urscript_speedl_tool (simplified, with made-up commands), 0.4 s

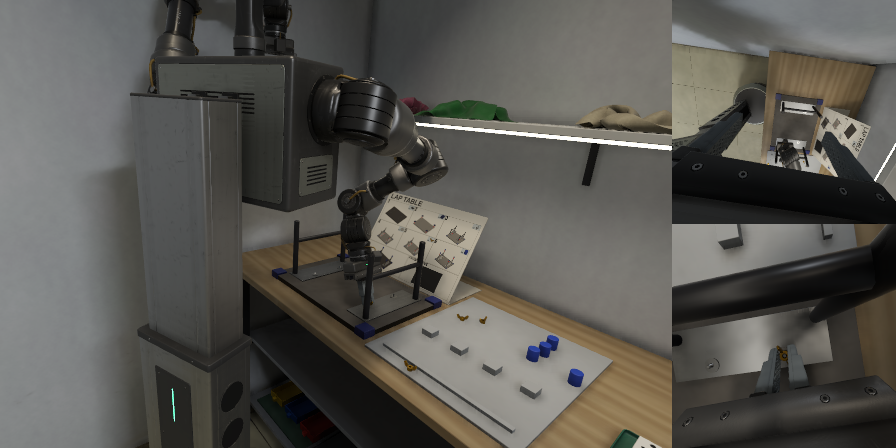R 126 534 1035, 23 94 -25, -74 0 -67, 12. L -201 -71 1339, 0 100 0, 83 0 55, 110. Base. Camera 573, 2 29 96, 100 -6 0

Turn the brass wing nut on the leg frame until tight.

right: speedl(in_tool([-0.002, 0.000, -0.001, -0.23, 0.01, 0.65]), a=5)
right: rq_move(254)
left: speedl(in_tool([0.000, 0.000, 0.000, 0.00, 0.00, 0.00]), a=5)
left: rq_move(0)
set_base([0.000, 0.000, 0.000])
